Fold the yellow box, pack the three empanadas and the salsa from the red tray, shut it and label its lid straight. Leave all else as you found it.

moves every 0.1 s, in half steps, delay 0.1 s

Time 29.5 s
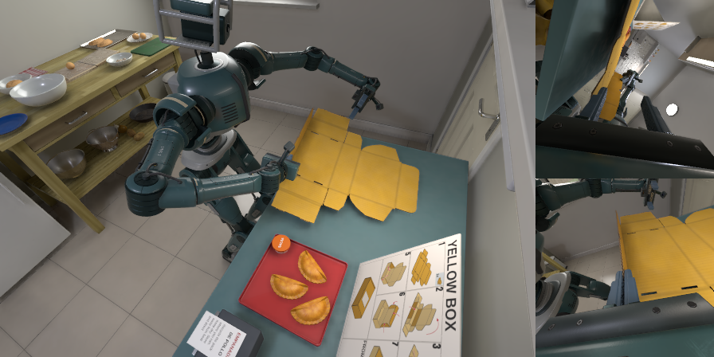C547 R501649424528540587594509466002e417607349 L576661490450502413527405482060e539633561

R476458505503488488500 L487530480
R491482504 L496512491500500500500
hold
R500500500 L500500500
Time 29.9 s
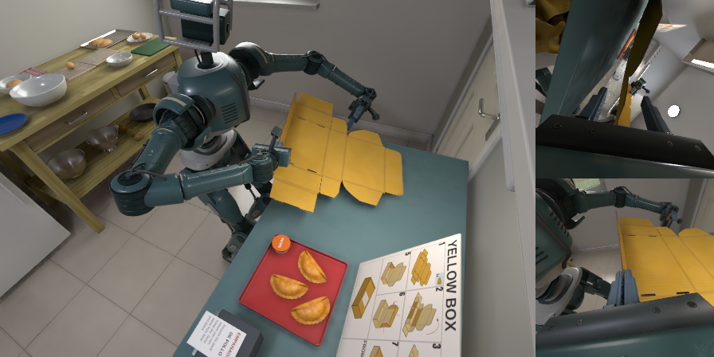C547 R496641425524538590596503473002e414607349 L574667486450502413527405482060e539635560

hold
R500500500 L497500495
L488498482
L479496465
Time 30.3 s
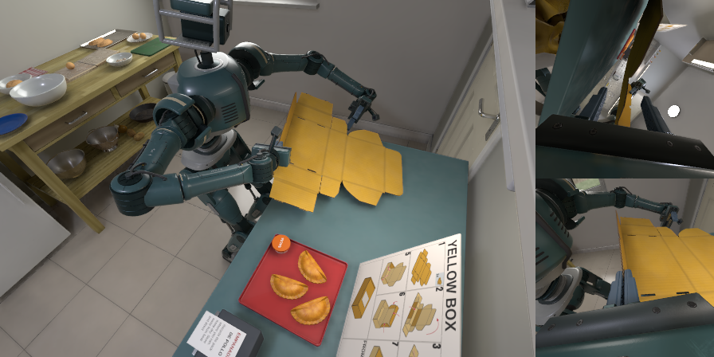C547 R496641425524537590596503473002e414607349 L573667485450502413527405482060e539635561

L473494451
L467494443
L465494440
L468496443
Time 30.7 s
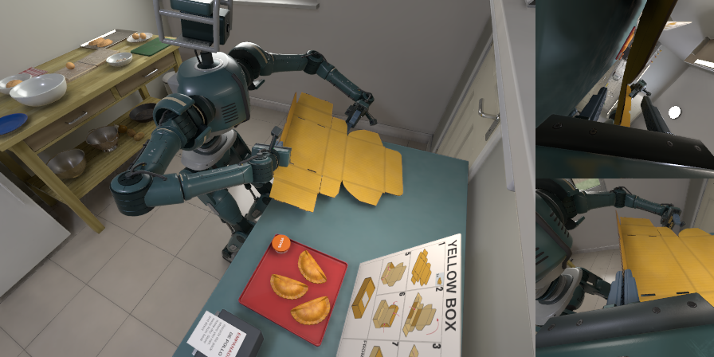C547 R496641425524537590596503473002e414607349 L567666474450502413527406482060e539635561

L474496453e505496491
L480498467e504494493
L490498485499500498500
hold
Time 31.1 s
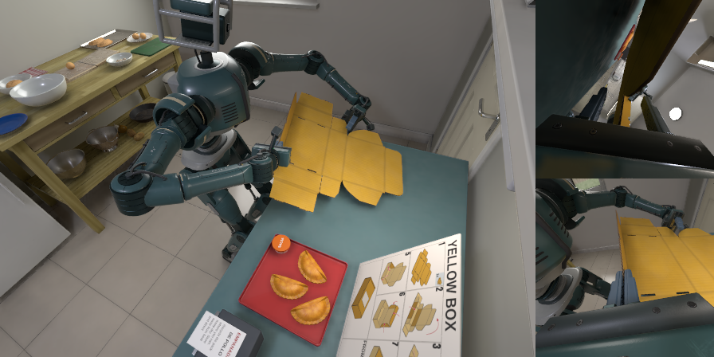C547 R496641425524537590596503473002e414607349 L562665465450502413527406482060e540634559

L502500501500500500500
L500500500500500500460
L500500500500500500460
L500500500500500500460
L500500500500500500460
